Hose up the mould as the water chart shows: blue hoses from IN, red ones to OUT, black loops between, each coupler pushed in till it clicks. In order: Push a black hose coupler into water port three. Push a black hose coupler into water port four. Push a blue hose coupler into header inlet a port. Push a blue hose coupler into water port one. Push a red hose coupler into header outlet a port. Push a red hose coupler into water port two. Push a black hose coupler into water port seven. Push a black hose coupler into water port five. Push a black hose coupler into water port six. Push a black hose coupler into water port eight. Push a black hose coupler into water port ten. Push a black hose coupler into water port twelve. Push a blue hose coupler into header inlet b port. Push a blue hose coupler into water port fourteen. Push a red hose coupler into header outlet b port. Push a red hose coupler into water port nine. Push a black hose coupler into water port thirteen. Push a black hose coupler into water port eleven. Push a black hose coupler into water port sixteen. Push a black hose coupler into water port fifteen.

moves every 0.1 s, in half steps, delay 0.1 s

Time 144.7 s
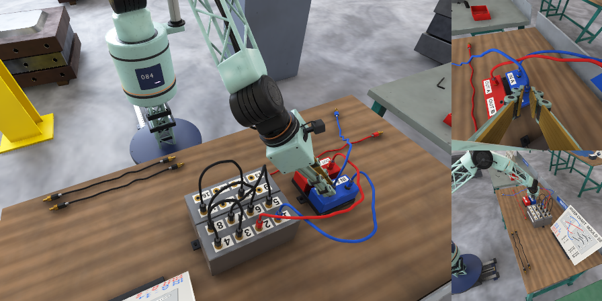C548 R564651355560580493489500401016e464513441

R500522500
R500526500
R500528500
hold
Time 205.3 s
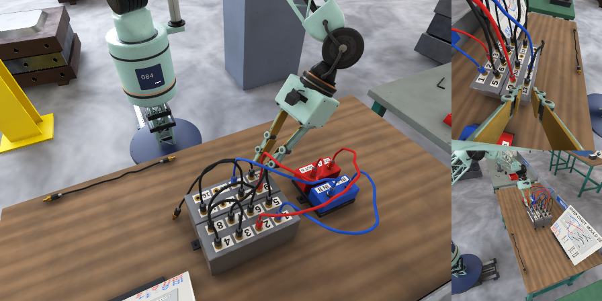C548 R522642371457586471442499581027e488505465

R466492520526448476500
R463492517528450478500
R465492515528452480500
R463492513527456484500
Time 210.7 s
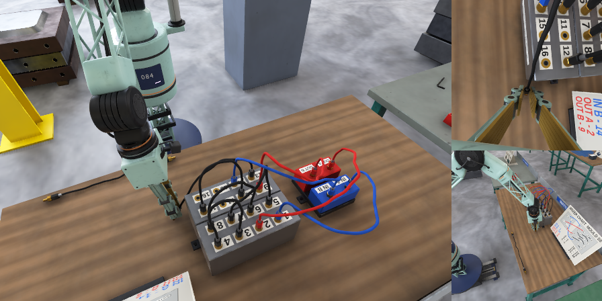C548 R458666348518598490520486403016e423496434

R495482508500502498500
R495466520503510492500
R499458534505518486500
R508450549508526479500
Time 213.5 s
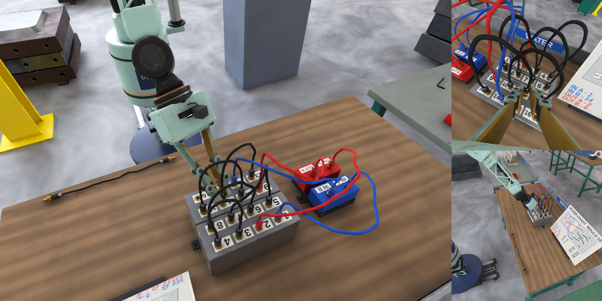C548 R491639345538580454427496432016e432479452

R500512500
R500514500
R498518498
R498522498
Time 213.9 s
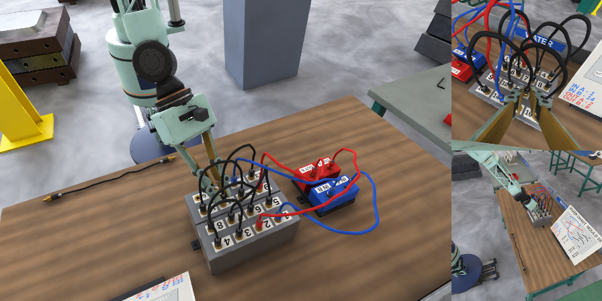C548 R491641345538580454426497433016e433480451

R498522498
R498524500
R498528500
hold
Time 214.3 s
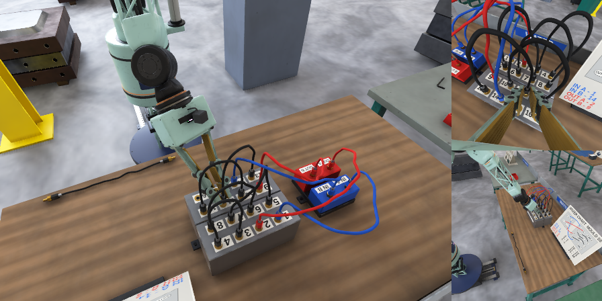C548 R491642345539579454426497432016e433481450

hold
R498514500
R498506500
R498504500
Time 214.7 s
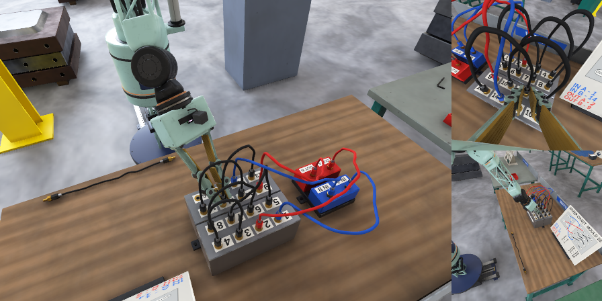C548 R491642345539580454426497433016e433481450

hold
hold
R500502500
R500500500500500500510
R500498500
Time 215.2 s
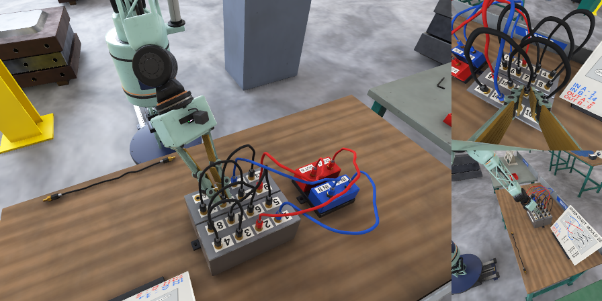C548 R491642345539580454426497433016e433481450

hold
hold
R500498500
R502484498500498498500
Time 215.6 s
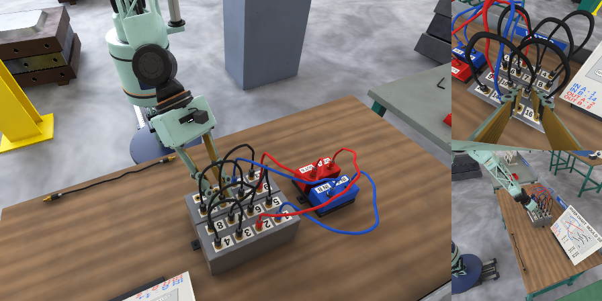C548 R491642345539580454426497432026e433481450

R504470496500498496500
R507462492500498496500
R509464489500496496500
R505478490
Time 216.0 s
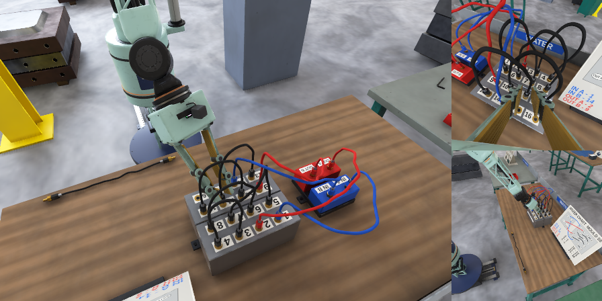C548 R493636344541579455427499431026e431478452

hold
R502500500
hold
R500498500
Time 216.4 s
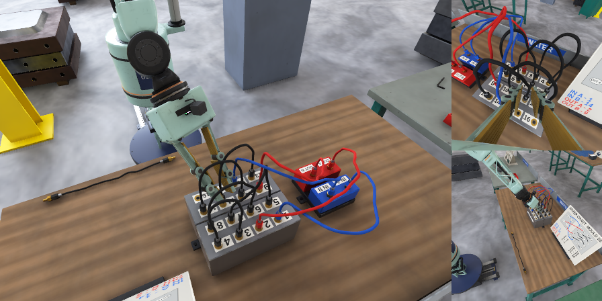C548 R493634343542579456428499431026e430478452

R500500500500500500473
R500500500
hold
hold
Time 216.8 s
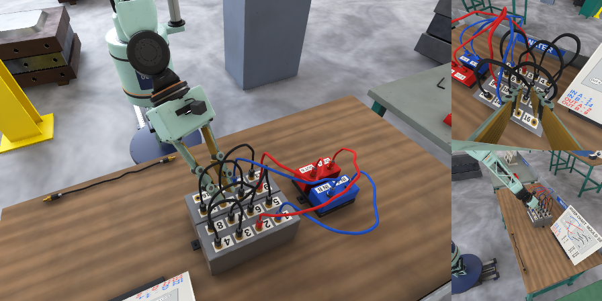C548 R493634343542579455428499431012e430477453

hold
hold
hold
R500508500
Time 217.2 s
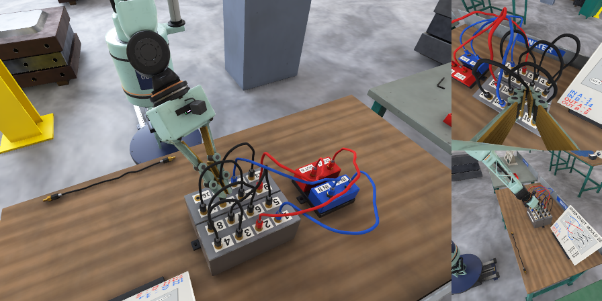C548 R493634343542579455428499431004e430477453

R500516498
R500522498
R502530500
R502534500
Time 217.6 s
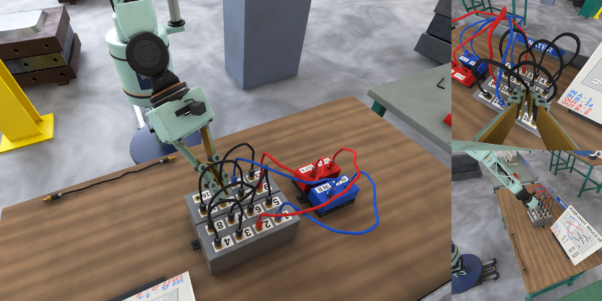C548 R493635343543578455428499430004e431478452

R500534502
R500536500
R500534500
R500524500
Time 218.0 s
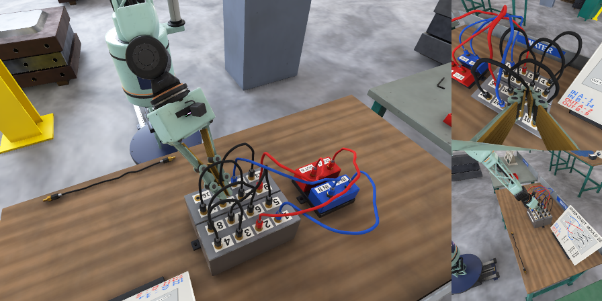C548 R493635343543578454428499431004e431479451

R500514500
R500512500502500500500
hold
hold
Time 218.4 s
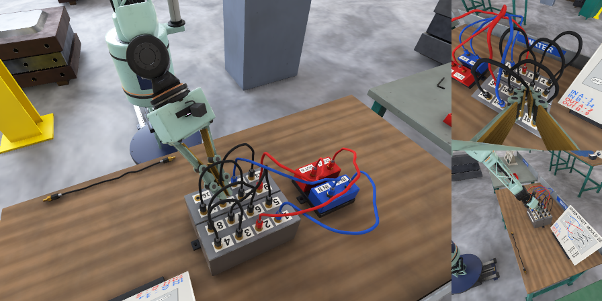C548 R493635343543578455428500431004e430478452

R500506500502500502520
R498502502
R491500509
R483496515
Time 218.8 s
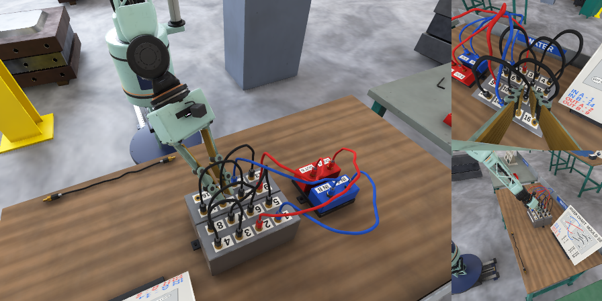C548 R492635343542579456428500431026e430478452

R472496526
R466500532504498502504
R462502529506494504500
R462504521508492507500
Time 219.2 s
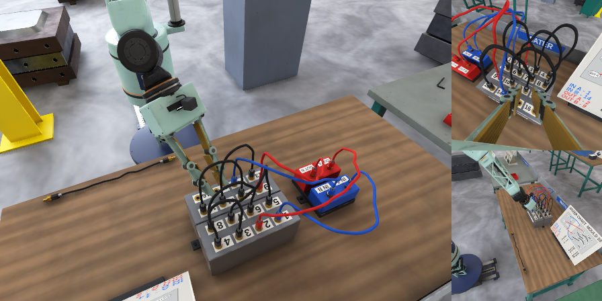C548 R486635349542580457429499429030e426474454

R465508515509490509500
R469508512511488511500
R467510512511488513500
R463510509511486513500
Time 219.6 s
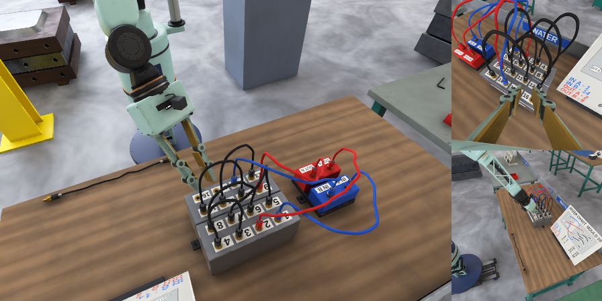C548 R480636352540584464434500425030e423474454

R459508511513486515500
R453510513515484517500
R449512514515482519500
R439514516514478523500
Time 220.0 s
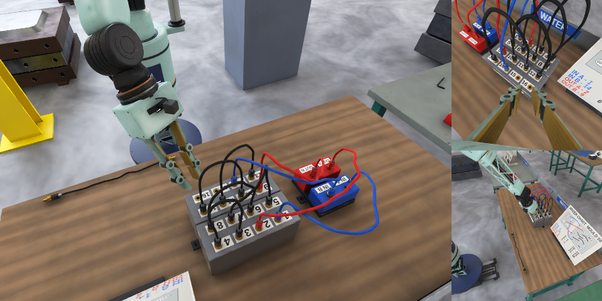C548 R470638354534591476444500417030e420474452

R430514519516474529500
R418516522517472535500
R406520523517470539500
R394524526517466545500
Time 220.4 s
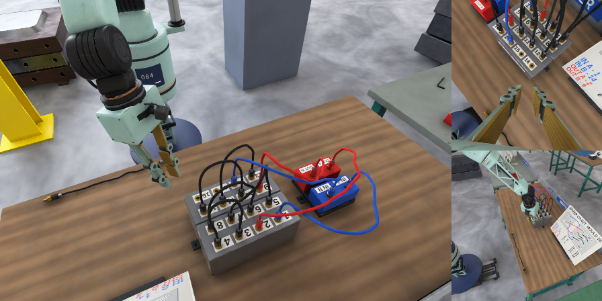C548 R452641359515599494464499407030e418478449

R384524527516464553500
R380526527514464559500
R380526527510464561500
R382526527504466560500
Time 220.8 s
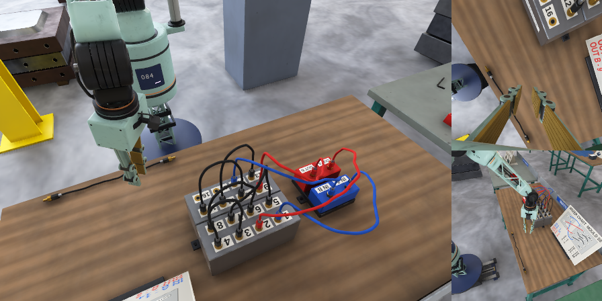C548 R426647366479598502490500400030e421482445

R388524524500466560500
R394522522498468558500
R400524519494470554500
R404524517492470550500
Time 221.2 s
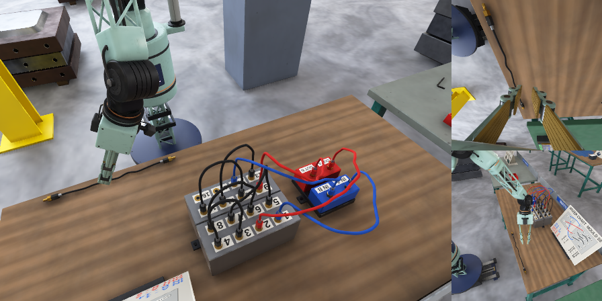C548 R402652370446584492514499401030e427486443

R410522517491470545500
R415522516489472543500
R419526512489476537500
R427530507490480529500
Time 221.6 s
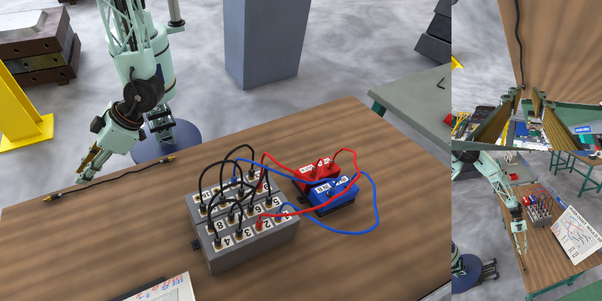C548 R385657373430567476532499405030e429491440

R438528503493486520500
R452526498495492512500
R470522498
R482514499500500504500
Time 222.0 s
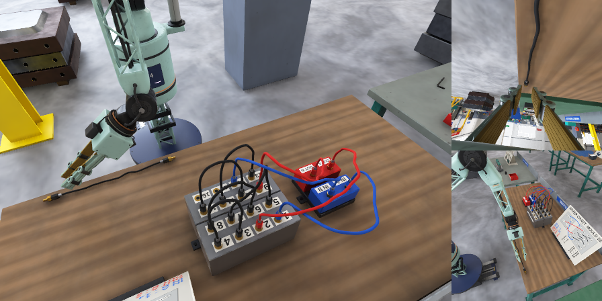C548 R373662373426558467540499409030e427499433

R492506499
hold
hold
hold
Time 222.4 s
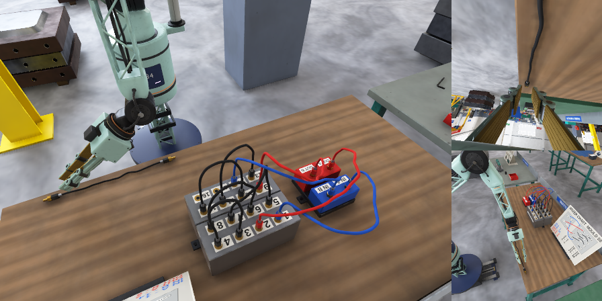C548 R372664373425557467540500408030e426502431

R494504498
R486508495
R475512488
R467516486500498500500
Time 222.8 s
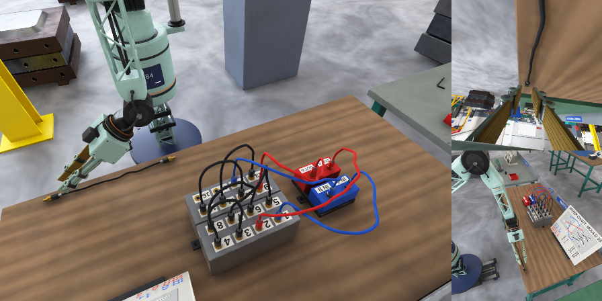C548 R369665372425557467540500408030e424503430

R463522485
R465526485
R475524488
R482520493
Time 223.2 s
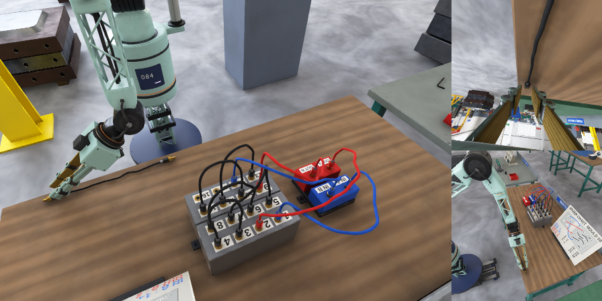C548 R362670369425557467541500409030e420506427

R490512495
R494508498
hold
hold
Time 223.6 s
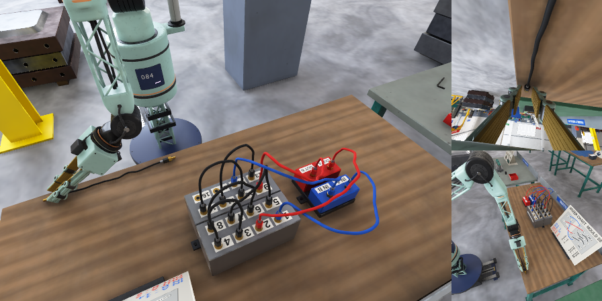C548 R360672368425557466541500409030e418509424

hold
R500500500500500500470
hold
hold
hold
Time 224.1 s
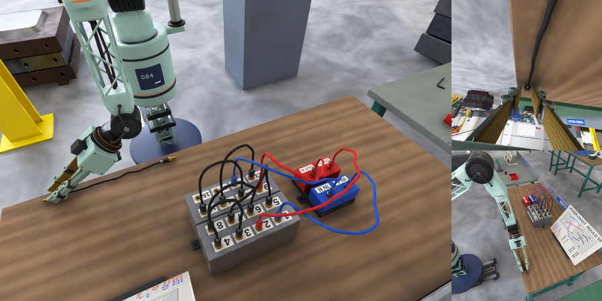C548 R360672368425557466541500409018e418509424

hold
hold
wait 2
R502492502500500498500
R506482506
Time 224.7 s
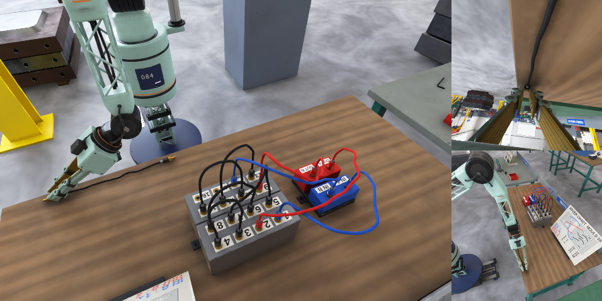C548 R360672368425557466541500409016e418509425

R521468510503500492500
R541456509507500486500
R570446505512502479500
R590442499514504471500
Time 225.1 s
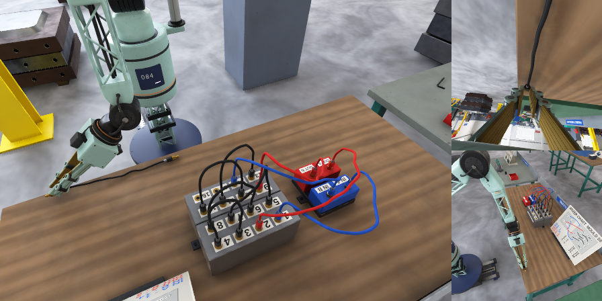C548 R365666370428561467542499409016e418501430

R605442494517504465500
R609444490517504463500
R607448490517504463500
R603450490515502463500
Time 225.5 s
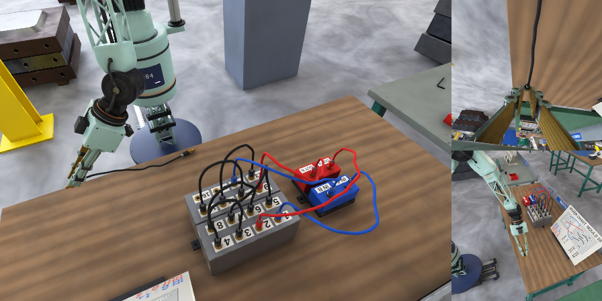C548 R389652369444579477539500408016e421481446

R605452492513500463500
R607454496515498463500
R610460502515494461500
R614466510517490459500
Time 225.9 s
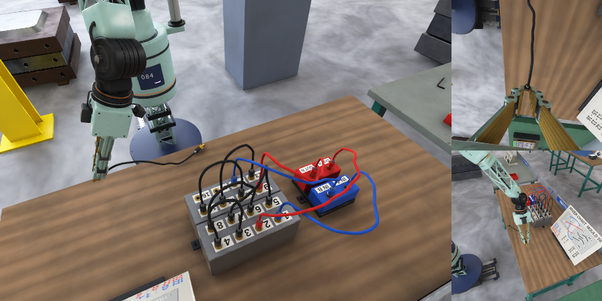C548 R411642368464592485539500408016e420473454

R619470519517486459500
R623474521519484459500
R623476517521486457500
R622478505523490456500
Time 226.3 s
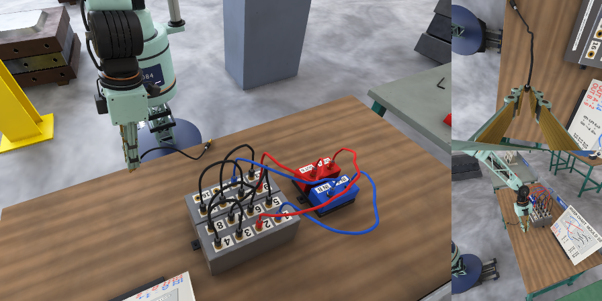C548 R436636372489599494549500413016e421470458

R619480487528498450500
R619482469528504446500
R614482450528510442500
R607482440527514440500
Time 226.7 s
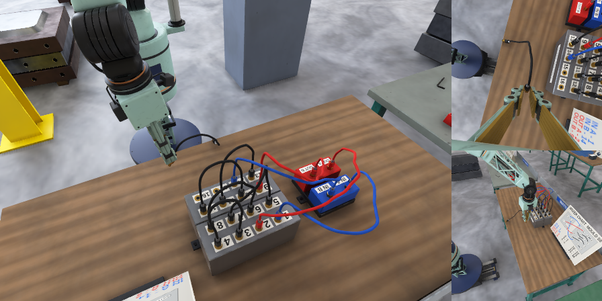C548 R462631369519597512549501413016e420480447

R583490434522514445500
R553498434515512455500
R515510435508510467500
R485520437503506480500
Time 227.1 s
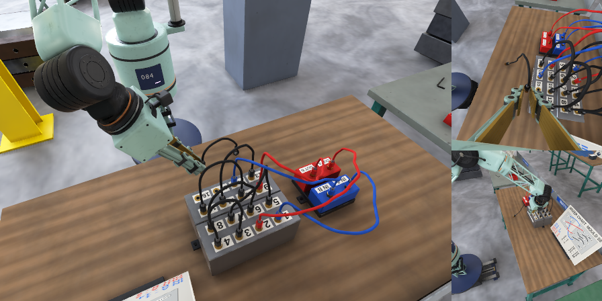C548 R477630356548585524543501410016e415497432

R474526448501504488500
R477528462
R485522481
R493516491
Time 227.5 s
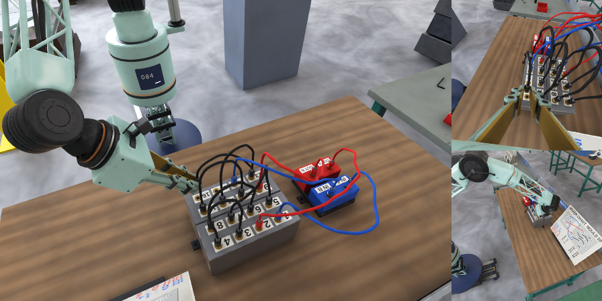C548 R472635346554581524541500409016e411506425

hold
hold
hold
hold
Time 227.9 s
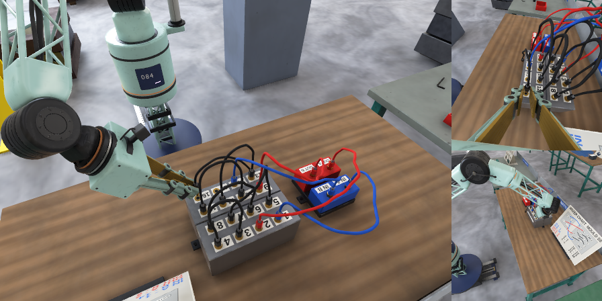C548 R472636345554581523540499409016e411506425

hold
R500508500
R500514498502498498500
R500516498
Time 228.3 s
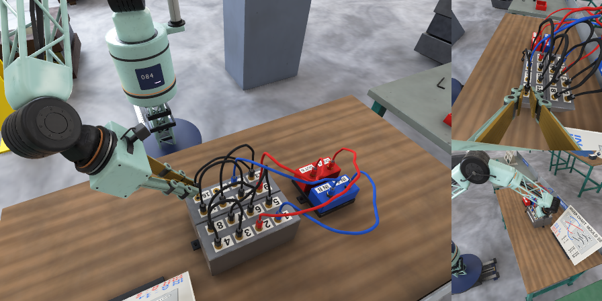C548 R472637345554581523541499409016e411507424

R500514498
R500512500
R500514500
R500516500
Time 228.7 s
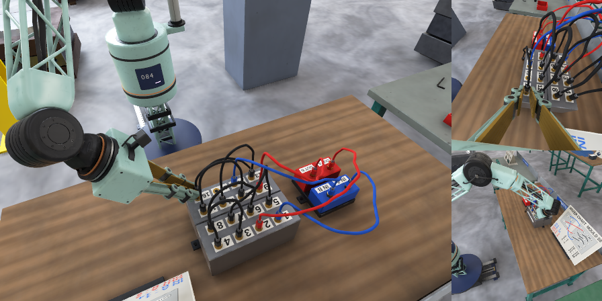C548 R472640345554580524541500409016e411510423

R500518500
R500520500
R500520500
R500524500
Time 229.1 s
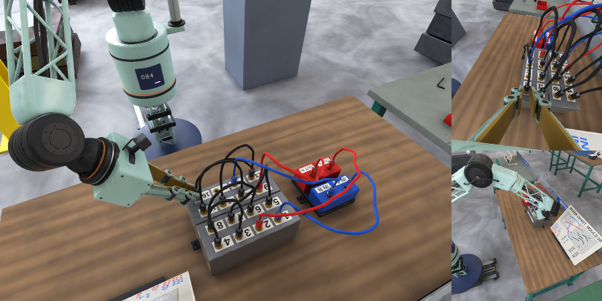C548 R472642345555580525541500409016e410511422

R502526500
R502520502
hold
R502508500
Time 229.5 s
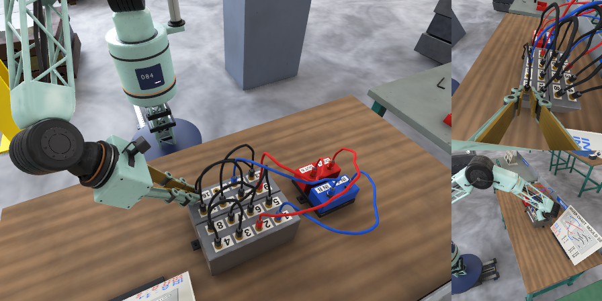C548 R471644345556579525541499409016e410512422

R502500500
R502498502
hold
hold
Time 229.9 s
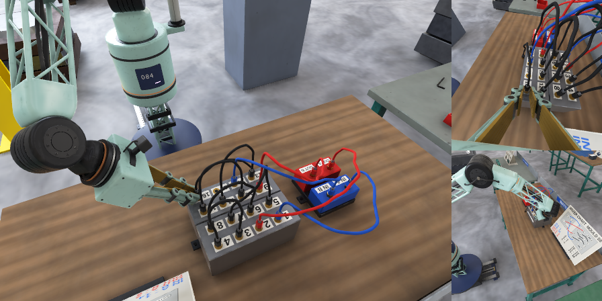C548 R472643345554581524541499409016e411510423

R500500500502500500510
hold
hold
hold
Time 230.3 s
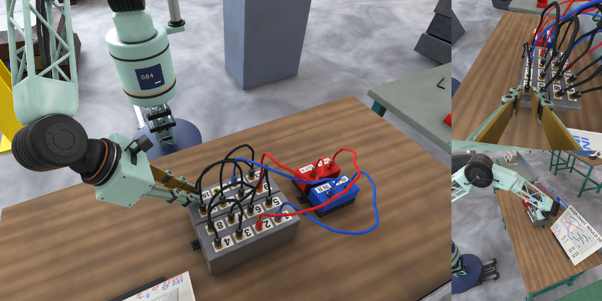C548 R472643345554581524541500409027e411511422

hold
R494494498
R488488495
R482480503500506502500
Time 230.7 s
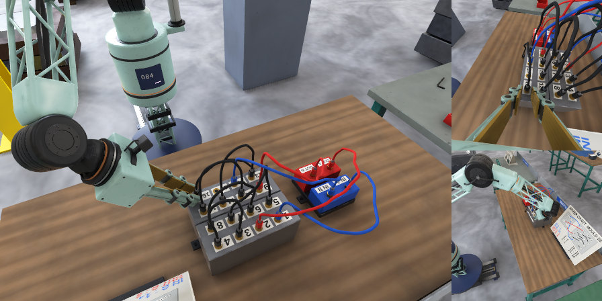C548 R471643345554581524541500409026e410510422

R479476514502516506509
R485478539503530510500
R493486562505542514500
R506496581509550519500
